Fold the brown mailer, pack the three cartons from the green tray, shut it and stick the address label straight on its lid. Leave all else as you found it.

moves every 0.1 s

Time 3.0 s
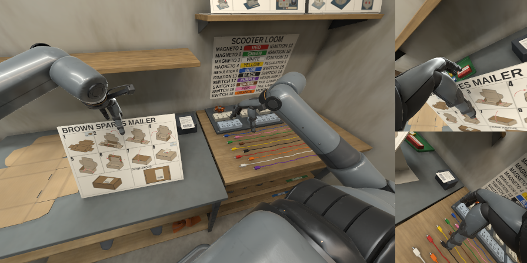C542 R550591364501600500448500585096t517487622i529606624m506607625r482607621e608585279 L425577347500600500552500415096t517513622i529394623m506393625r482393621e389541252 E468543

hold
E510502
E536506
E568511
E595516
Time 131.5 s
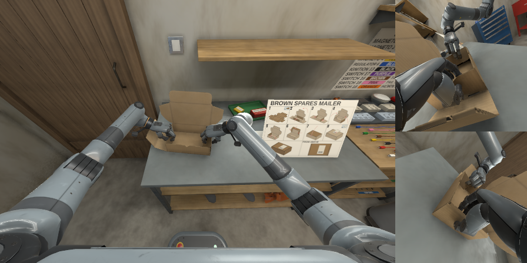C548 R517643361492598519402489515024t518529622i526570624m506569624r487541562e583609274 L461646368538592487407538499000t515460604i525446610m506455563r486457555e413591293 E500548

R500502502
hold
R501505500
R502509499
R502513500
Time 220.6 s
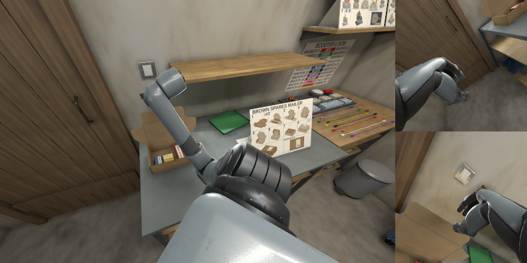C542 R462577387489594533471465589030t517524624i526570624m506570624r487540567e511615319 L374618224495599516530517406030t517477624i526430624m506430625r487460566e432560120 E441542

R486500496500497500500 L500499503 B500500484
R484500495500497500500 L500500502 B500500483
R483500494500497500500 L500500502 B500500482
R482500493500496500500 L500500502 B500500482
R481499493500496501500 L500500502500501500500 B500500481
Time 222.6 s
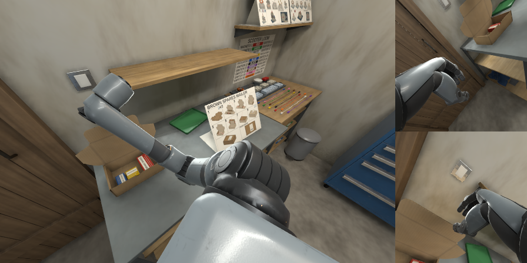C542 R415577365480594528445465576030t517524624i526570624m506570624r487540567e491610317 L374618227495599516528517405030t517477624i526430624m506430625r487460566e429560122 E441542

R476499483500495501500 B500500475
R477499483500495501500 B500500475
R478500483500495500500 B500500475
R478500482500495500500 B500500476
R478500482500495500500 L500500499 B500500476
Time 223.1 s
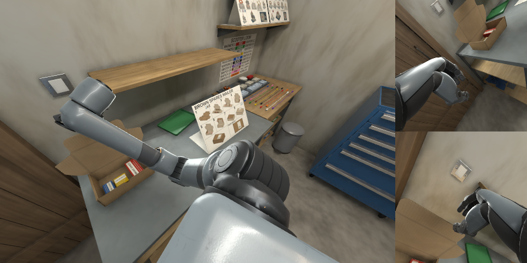C542 R403577356478594526439465571030t517524624i526570624m506570624r487540567e485608314 L374618227495599516528517405030t517477624i526430624m506430625r487460566e429560122 E441542

R479500482500495500500 B500500477
R480500482500495500500 B500500477
R480499481500495501500 L500500499 B500500478
R481500482500495501500 B500500478
R482500482500495500500 B500500478
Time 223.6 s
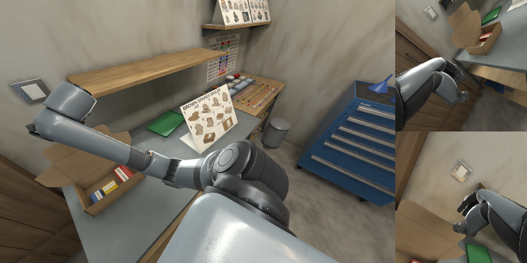C542 R391577346475594524432465565030t517524624i526570624m506570624r487540567e480606312 L374618226495599516528517405030t517477624i526430624m506430625r487460566e430560121 E441542

R482500482500496500500e492495498 L501500499 B500500479
R483500482500496500500 L501500498500499500500 B500500480
R484500482500496500500 L500500498 B500500481
R485499482500496500500 L500499498 B500500482
R485500483500496500500 L500500498 B500500483
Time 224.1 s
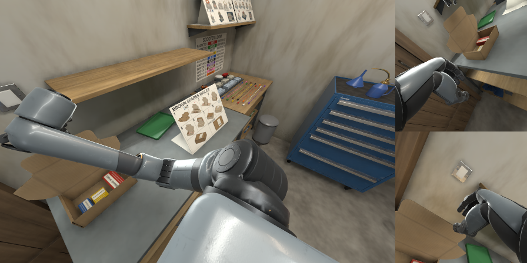C542 R382577336474594523427465560030t517524624i526570624m506570624r487540567e476603309 L374618226495599516529517406030t517477624i526430624m506430625r487460566e430560121 E441542

R486499484500496501500 L500500498 B500500484
R488500485499497501500 L500500498500499500500 B500500484
R489500485499497500500 B500500485
R489499486500497500500 L501500498 B500500487
R490500487500497500500 L500500497 B500500488
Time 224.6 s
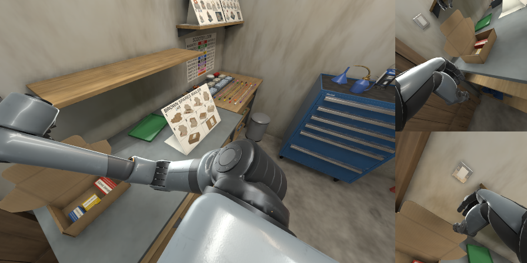C542 R375576328472594520424465555030t517524624i526570624m506570624r487540567e472601307 L374618225495599516529517406030t517477624i526430624m506430625r487460566e431560120 E441542

R491500487500497500500 L500500497 B500500489
R491500488500497500500 L500500498500499500500 B500500490
R492500490500498500500 L500500498 B500500491
R494499490500498500500 L500499498 B500500492
R495500491500498500500 L500499497 B500500494
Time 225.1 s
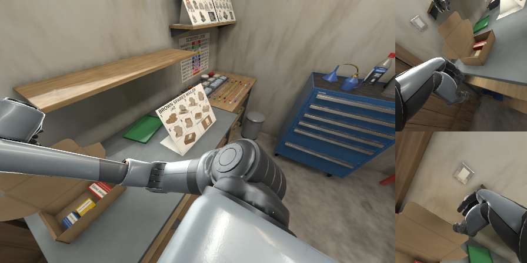C542 R370576322471594519422465552030t517524624i526570624m506570624r487540567e470600305 L374618223495599516530517406030t517477624i526430624m506430625r487460566e433561120 E441542

R495500492500498500500 L501500497500499500500e502497499 B500500495
R496500494 L500500497 B500500496
R497500495500499500500 L500500498
R497500496 L500500498
R498499497500499500500 L500500497500499500500
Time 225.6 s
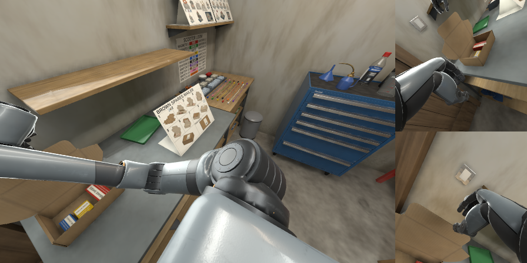C542 R368577319471594518420466550030t517524624i526570624m506570624r487540567e468599303 L374618222495599516531517406030t517477624i526430624m506430625r487460566e434560119 E441542

R499499498 L500500497
R499500498 L501500498
hold
hold
hold
E507500
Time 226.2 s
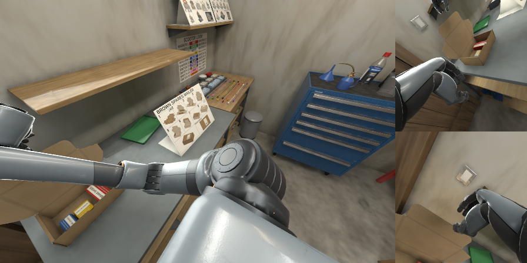C542 R367577318471594518420466549030t517524624i526570624m506570624r487540567e468599303 L374618221495599516532517407030t517477624i526430624m506430625r487460566e435561119 E441542

E529502
E561505
E596508
E622510
E638511
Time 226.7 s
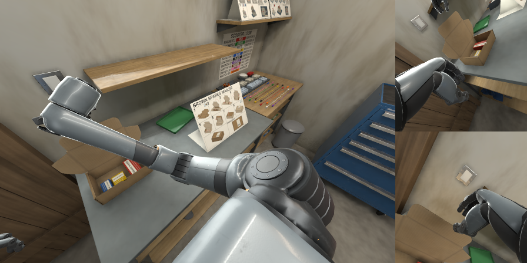C544 R405576357479594527442466573030t517524624i526570624m506570624r487540567e495598309 L379618264500599517498517401030t517477624i526430624m506430625r487460566e401560147 E461544

E638510
E625509
E599507
E564505
hold
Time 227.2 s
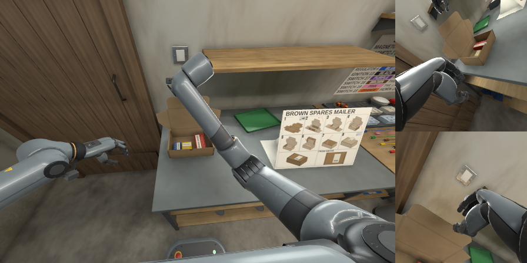C546 R497575388498594534495466594030t517524624i526570624m506570624r487540567e542597297 L421617328510599513441517421030t517477624i526430624m506430625r487460566e371559220 E497546

hold
hold
hold
hold
hold
R498504502e505499501 L505500516498500496500t500502500i500498500m500498500e498489522
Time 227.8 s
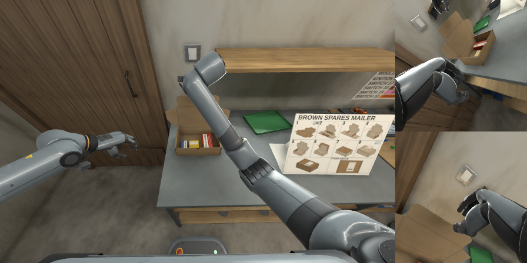C546 R504575388500594534499466594030t517524624i526570624m506570624r487540567e545597295 L426617332511599512438517424030t517477624i526430624m506430625r487460566e371559226 E499547

R496509504e510499502 L509500532495499491500t500507500i501492500m500493500e498502538
R497514506t500502499i500501500e513500502 L509500544493498488500t500508500m500492500e504536541
R498519504t500506499i500499500m500498500r500500499e516502500 L513500550491498485500e513559546
R499520501t500503500i500497500m500497500r500500499e519503498 L516499554489497482500
R500519500i500496500m500497500r500499500e519502498 L518497556487496480500
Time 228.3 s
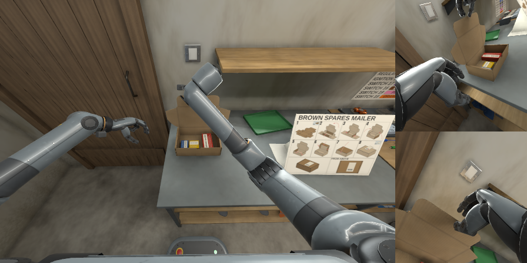C547 R503584390500594535499465594024t517528623i525569624m506568624r487540566e553598296 L433616357537593497447519418046t517484624i526422624m506422625r487460566e376576250 E499547

R502517500t500502500i500496500m500496500r500500501e516502498 L518496556486495480500
R501513500t500503500i500496500m500496500 L519497556486493482500
R500508500t500503500i500496500m500496500 L520498554486492485500
Rt500503500i500496500m500496500 L520497552487491488500
R499500499t500503500i500496500m500496500 L522495549489490491500
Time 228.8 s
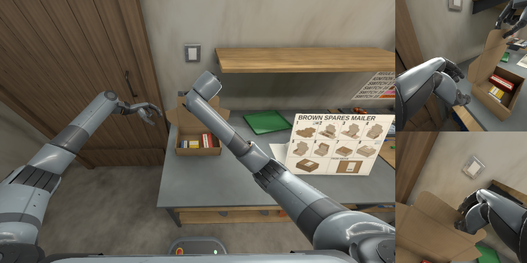C547 R503589390500594535499465594014t517531623i525562624m506562624r487540567e557599294 L445614385564574481462509408046t517485624i526422624m506422625r487460566e394584281 E499547

R500499499t500503500i500496500m500496500 L524495544491490494500
Rt500503500i500496500m500495500 L523495538494491495500
Rt500503500i500496500m500495500 L519494531495492496500
Rt500504500i500496500m500495500 L513495521497494498500
Ri500496500m500495500 L505497510
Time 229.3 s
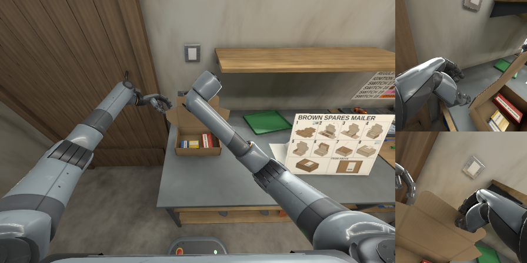C547 R503589390500594535500465594003t517536623i524556624m506555625r487540567e556599294 L456611401572567481474501404046t517485624i526422624m506422625r487460566e410579297 E499547

Rt500504500i500496500m500496500
Rt499500500m500499500 L499500500
Rt501513496i500495498m500494497r500500498
Rt503526489i499489495m500488493r500500497
Rt505535481i499484492m500483489r500500497
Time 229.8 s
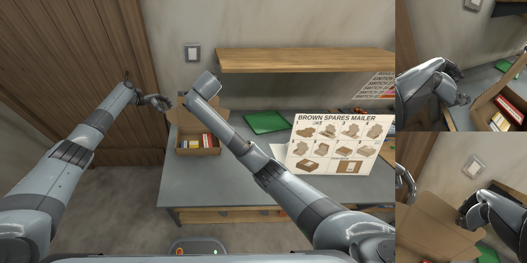C547 R503589390500594534499466594000t516539623i524553624m506553625r487540565e556599295 L456611402572567482474502403046t517485624i526422624m506422625r487460566e411579298 E499547

Rt505533482r500500497
Rt506533483i499483492m500482489r500500497
R500498499t506532483r500500497
R501498499r500500497
hold
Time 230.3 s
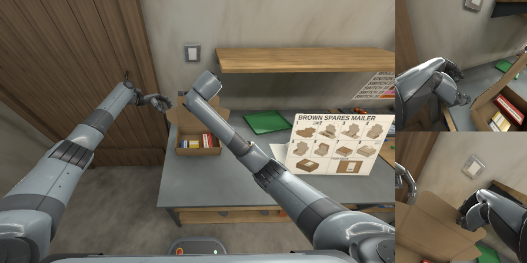C547 R503589390500594534499466594000t516540623i524553624m506553624r487540560e557599295 L456611402572567482474502403046t517485624i526422624m506422625r487460566e411579298 E499547

Rr500501497
hold
hold
R500499500r500501499 L502500499
R501499501 L505501499
R501500501 L507501500500500501500
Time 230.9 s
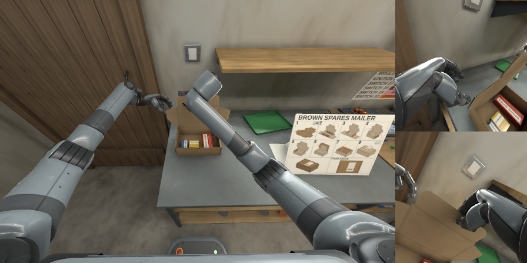C547 R503589390500594534499466594000t516540623i524553624m506553624r487542557e557599295 L457612401572567482474502403046t517485624i526422624m506422625r487460566e411579297 E499547

R501502500500500500500 L507501500
R500505499 L506500500
R500507499 L505501498
R500508500 L502501491500499499500
L500502484499499498500
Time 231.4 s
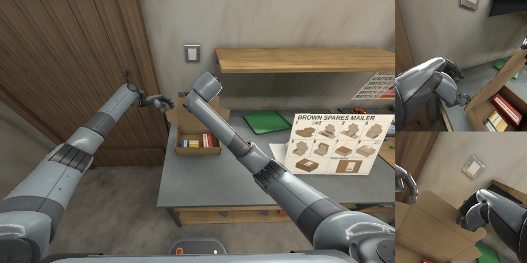C546 R503589390500594535499465594000t516540622i524553624m506553624r487542557e557599295 L459612399572567483475502403045t517483624i526422624m506422625r487460566e410581296 E499547

L501502480499500496500e480510482
L504502480499500495500
L507502482498499495500
L510501484498497495500t500505500
L513501487499495495500t500506500
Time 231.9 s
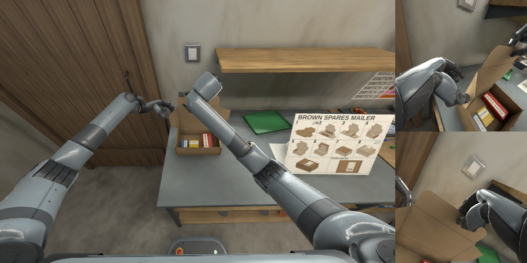C546 R503589390500594535499465594000t516540622i524553624m506553624r487542557e557599295 L463612389578561484478502402043t516481623i526422624m506422625r487460566e401586287 E499547

L514501489499493495500
L515502493499492497500t501506500
L515501497500491499500t501501501i500502501m500502500
Rt507531484m500481489r500501499 L514500499500492499500t501496500i500501500
L513501500500493499500t501487499i500504500m500505499r500500498
